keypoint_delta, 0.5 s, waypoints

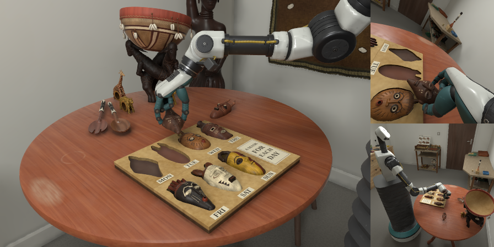R -55 360 806, -2 100 -1, -96 -2 -29, 36, tips 15 11 124, 14 78 125, 7 45 63, -10 43 56, -22 42 51. Base. Camera 436, -2 42 91, 100 4 0

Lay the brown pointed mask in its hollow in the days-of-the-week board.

R441501374481500508524501490t501520497i502480496m500500500r500500500l501500500 B500500500
